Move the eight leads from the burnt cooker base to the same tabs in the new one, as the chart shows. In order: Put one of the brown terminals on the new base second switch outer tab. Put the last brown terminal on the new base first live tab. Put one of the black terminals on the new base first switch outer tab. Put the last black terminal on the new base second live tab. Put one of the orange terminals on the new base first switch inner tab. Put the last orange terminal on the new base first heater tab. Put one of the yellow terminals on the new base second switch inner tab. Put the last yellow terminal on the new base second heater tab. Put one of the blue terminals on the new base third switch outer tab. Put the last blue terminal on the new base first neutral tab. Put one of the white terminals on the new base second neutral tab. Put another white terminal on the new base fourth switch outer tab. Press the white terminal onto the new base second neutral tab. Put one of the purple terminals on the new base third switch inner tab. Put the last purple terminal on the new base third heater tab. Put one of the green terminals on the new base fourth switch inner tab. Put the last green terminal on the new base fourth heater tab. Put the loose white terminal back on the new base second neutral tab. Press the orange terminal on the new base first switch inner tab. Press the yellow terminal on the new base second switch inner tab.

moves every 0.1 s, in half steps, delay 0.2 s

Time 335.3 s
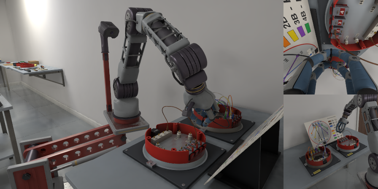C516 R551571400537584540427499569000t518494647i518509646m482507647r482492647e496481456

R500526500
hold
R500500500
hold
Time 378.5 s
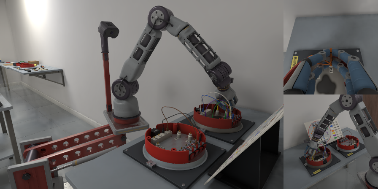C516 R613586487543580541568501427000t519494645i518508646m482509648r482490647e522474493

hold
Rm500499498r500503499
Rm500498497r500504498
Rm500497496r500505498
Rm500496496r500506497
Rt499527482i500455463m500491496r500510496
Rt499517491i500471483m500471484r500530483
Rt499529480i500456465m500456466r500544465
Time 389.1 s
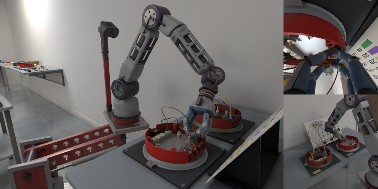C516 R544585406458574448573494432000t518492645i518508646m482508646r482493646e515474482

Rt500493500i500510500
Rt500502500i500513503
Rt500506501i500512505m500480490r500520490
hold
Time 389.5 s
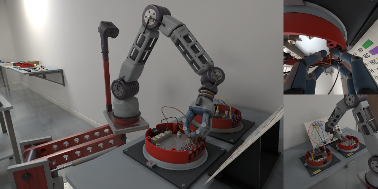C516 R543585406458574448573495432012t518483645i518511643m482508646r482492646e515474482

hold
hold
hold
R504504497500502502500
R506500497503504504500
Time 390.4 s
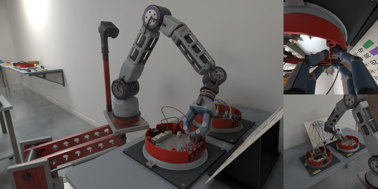C516 R544584406455574450572498431008t518488645i518512645m482508646r482492646e517475482

hold
Ri500502501
Rt501503501i500497500
Ri500495499
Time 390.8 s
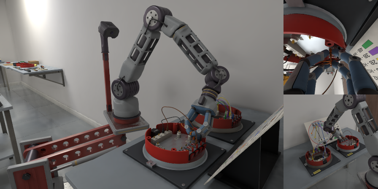C516 R544584406454574451572499430006t518489645i518511647m482508646r482492646e517475482

Ri500493499
Rt500504500i500492497
R500500500t500505500i500491496
Rt500506499i500491495
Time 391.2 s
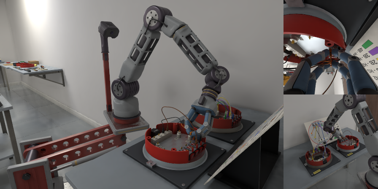C516 R545584406454574451572499430002t518491647i518509648m482508646r482492646e517475482

hold
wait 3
Rt500515493i500483492m500485493r500516493
Rt500525486i500469481m500471483r500530482
Rt500531480i500460471m500462473r500539472
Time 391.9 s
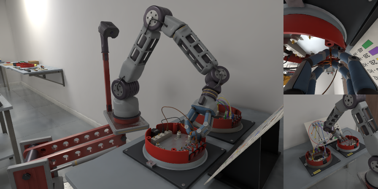C516 R544584406454574451572499430001t518492648i518509647m482508646r482492647e517475482

Rt500532479i500458469m500460471r500541470
Rt500534476i500455464m500457466r500544465
Rt500536473i500452458m500453460r500546459
Rt500539468i500449451m500450453r500549452
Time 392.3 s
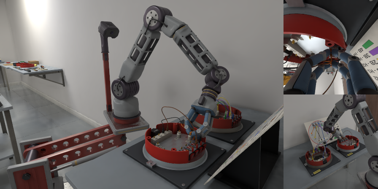C516 R544584406453574451572499430000t518494647i518509647m482508646r482493646e517475482

R500500498498498498500t500540467i500448449m500449451r500550450
R497500496497494496500t500540467i500447448m500449450r500550450
R497506496t500540467
R497514496
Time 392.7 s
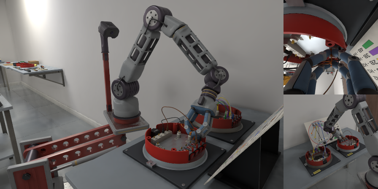C516 R544584406455574450573498432000t518495646i518509647m482508646r482493646e516475482

R499520496
R499524496
R497524494
R497520494
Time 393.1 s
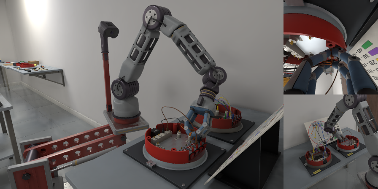C516 R544585406457574449574497432000t518494646i518508646m482508646r482493646e516475482

hold
hold
R497508496
R497500496
R497498496
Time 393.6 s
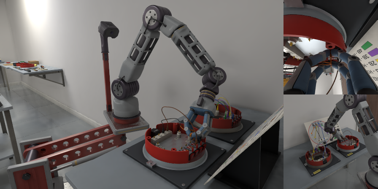C516 R544585406457575449574496433000t518493646i518507645m482508646r482493646e516475482

hold
hold
R498500498498500500500t500510493i500477486
Rt500487500i500512500
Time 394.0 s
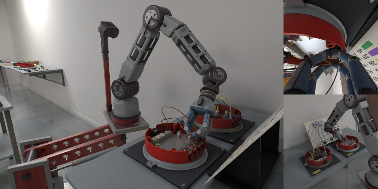C516 R544585406456574449574497432000t518493646i518507645m482508646r482493646e516475482

Rt500483499i500511499
R498500498t500483499i500511498
Rt500497500i500514501
Rt500508501i500514504
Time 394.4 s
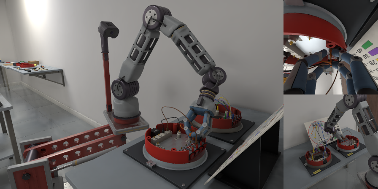C516 R544585406457574449574497433017t518478645i518511643m482508646r482493646e516475482

hold
hold
Rt500504500i500494503
Rt500503500i500489501
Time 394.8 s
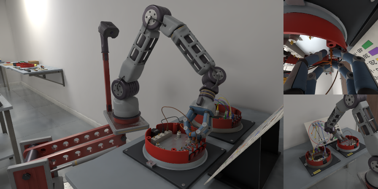C516 R544584406456574449574497433012t518485646i518513643m482508646r482493646e516475482

Ri500489501
Ri500491501
Rt500497500i500502501
Ri500511499
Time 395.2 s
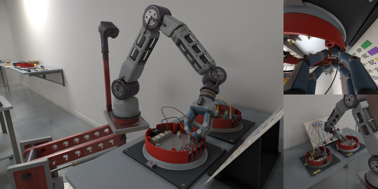C516 R544584406457574448574496433003t518488646i518507646m482508646r482493646e516475482

hold
Ri500511498
Ri500511498
Ri500514500
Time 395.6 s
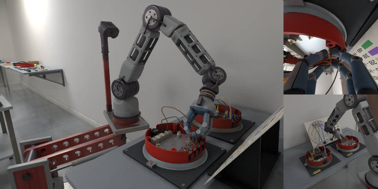C516 R544585406456574449574497433010t518485646i518511643m482508646r482493646e516475482

Ri500519503
hold
hold
Ri500495503
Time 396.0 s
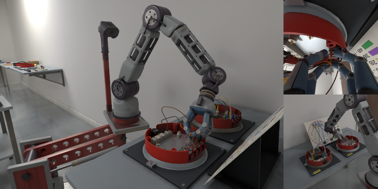C516 R544584406456574449574497433015t518485646i518516640m482508646r482493646e516475482

Ri500489502
hold
Ri500491502
Ri500500504
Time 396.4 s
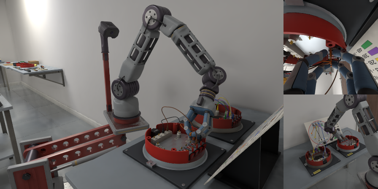C516 R544584406457574449574496433008t518485646i518509643m482508646r482493646e516475482

R500500502i500509505
R503498504
R505494505
R509490505
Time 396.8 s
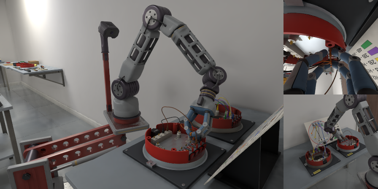C516 R544584406456574449574497432009t518485646i518510647m482508646r482493646e516475482

R509486507i500511497
R507482507i500511497
R507480507
R505480505i500499499
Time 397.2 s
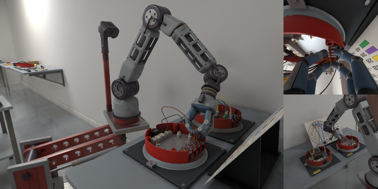C516 R546581408456574449574497433019t518485646i518520645m482508646r482493646e516474484

R503484504i500494500
R502492502i500493500
hold
hold
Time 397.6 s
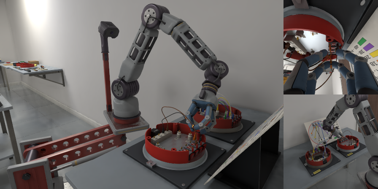C516 R547578408456574449574497432018t518485646i518519645m482508646r482493646e515473485

Rt500504501i500494502
Rt500507500i500491502
Rt500507500
hold
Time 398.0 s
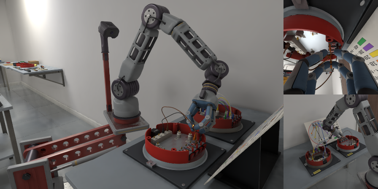C516 R547578408456574449574497432010t518487647i518514647m482508646r482493646e515473485

hold
hold
hold
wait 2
R502496502507502495500
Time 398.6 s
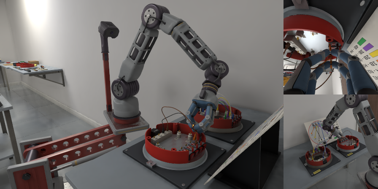C516 R547578408456574449574497432001t518491647i518508647m482508646r482493646e515473485

R502492502514502487500
R500490502519504482500
R503488504525504479500
R505484503526504477500
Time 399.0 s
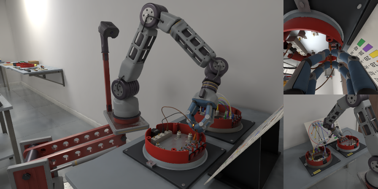C516 R547578409461581457572497431001t518491647i518508647m482508646r482493646e511471485

R503484504526506475500
R503486504524506475500
R503486506524504474500
R505484505524504474500
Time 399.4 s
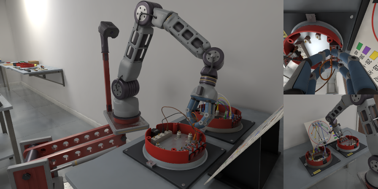C516 R548575410476594475569499428000t518492647i518508647m482508646r482493646e505469485

R503484504524504474500
R503486504524504474500
R503484504524504474500
R503486506524506474500
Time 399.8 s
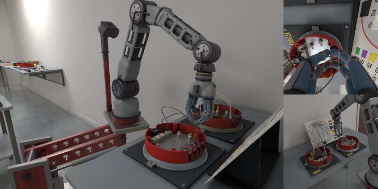C516 R549572412495600493567498426000t518492647i518508647m482508646r482493646e500468483

R503488508523506472500
R506490509521506472500
R506490509521508472500
R504492510521510472500
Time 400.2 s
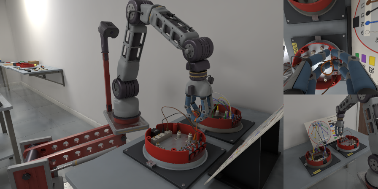C516 R551569414515598510563498422000t518492647i518508647m482508646r482493646e495468481

R504492510521508472500
R506492511520508472500
R504492511520508472500
R502494510516506477500
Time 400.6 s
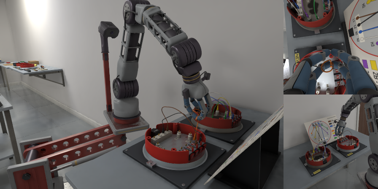C516 R553567416536590523557498418000t518492647i518508647m482508646r482493646e492468478

R503496506513506481500
hold
R500496502
hold
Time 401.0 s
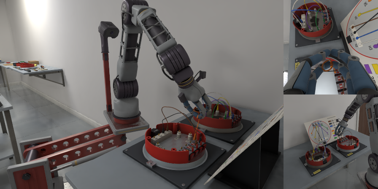C516 R553566418549582530554498416000t518492647i518508647m482508646r482493646e490469475

hold
R500502502497504507500
R500506500494508513500
R502510500490512522500
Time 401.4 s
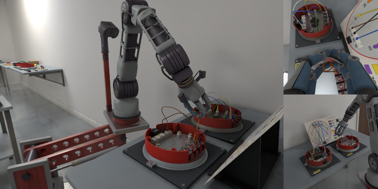C516 R553566418548583528553499415000t518492647i518508647m482508646r482493646e490469476

R502514500488516526500
R502514500487516529500
R500514500485516529500
R502512500487518529500
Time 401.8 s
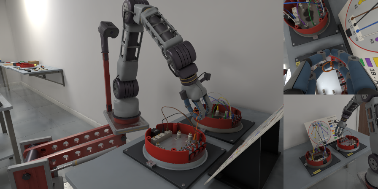C516 R553569418534593517544500410000t518492647i518508647m482508646r482493646e492467481

R502510500490522526500
R504510499492524524500
R504508499494526523500
R504508501498528523500
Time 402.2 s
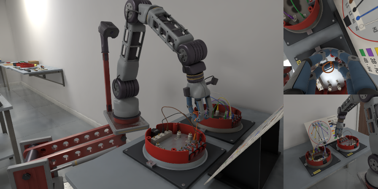C516 R553572417517598505529500404000t518492647i518508647m482508646r482493646e495467484

R504506501498530521500
R502506502498530521500
R502506502499530520500
R502506502501528520500
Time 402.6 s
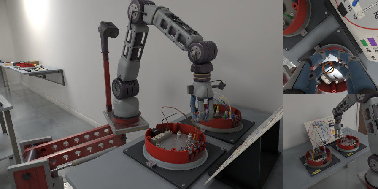C516 R554573417501600501507500400000t518492647i518508647m482508646r482493646e500468483

R502504502503526520500
R505502505513522514500
R506502509522518508500
R504502511527514505500
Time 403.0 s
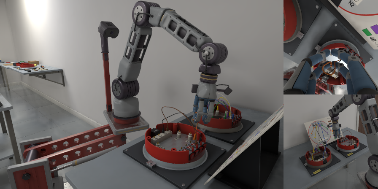C516 R554574418488599506487504401000t518492647i518508647m482508646r482493646e505471479

R506502513531512505500
R506500513535512502500
R507502515535512500500
R505502517534508498500
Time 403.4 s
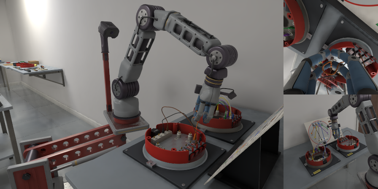C516 R555574422486595529477526406000t518492647i518508647m482508646r482493646e509477471

R505502519536504496500
R508502521535502492500
R510502523535500490500
R506502523534500488500
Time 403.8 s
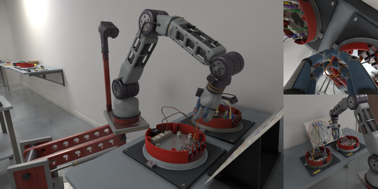C516 R557574426490584553475550417000t518492647i518508647m482508646r482493646e512483463

R506502523532500488500
R508502521529500491500
R507504515521500494500
R501502508511500496500
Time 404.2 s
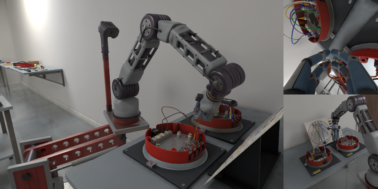C516 R558574432496569572479570431000t518492647i518508647m482508646r482493646e513488457

hold
R500500500
hold
hold
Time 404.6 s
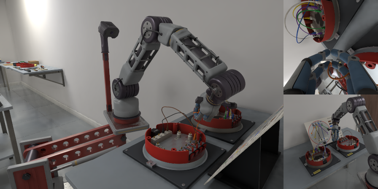C516 R559574433497566575481574435000t518492647i518508647m482508646r482493646e514489455

R500500500495498495500
R498498500487496486500
R496496499482494479500
R496496499479494475500
R496498499477492476500
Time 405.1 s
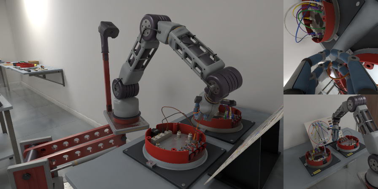C516 R558574433501571570489570429000t518492647i518508647m482508646r482493646e511485459

R494498499475492474500
R494498499477492474500
R494496499477492474500
R494498499475492474500
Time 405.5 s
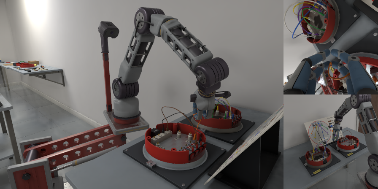C516 R557574432513581558507557418000t518492647i518508647m482508646r482493646e505478466

R494498499475492472500
R494500501477492474500
R492500501477492474500
R492498499477492474500
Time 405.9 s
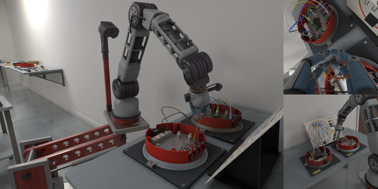C516 R557574432527586544522539411000t518492647i518508647m482508646r482493646e498471474

R492500499475492474500
R492502501475492474500
R492500499477490474500
R491502497481486475500
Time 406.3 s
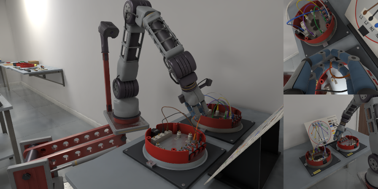C516 R555574431543585531533517407000t518492647i518508647m482508646r482493646e492467481

R491504495488482478500
R491506493497476482500
R490510490502472486500
R492512487504468489500
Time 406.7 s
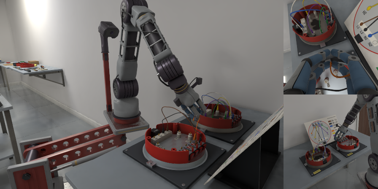C516 R554575430553579530547502412000t518492647i518508647m482508646r482493646e489467480

R489512486507470491500
R487514484505476493500
R487516486503484495500
R488518488502490498500
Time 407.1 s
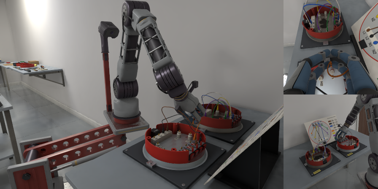C516 R551577427550574544565501424000t518492647i518508647m482508646r482493646e492472469

R490516490
R495508495
hold
hold
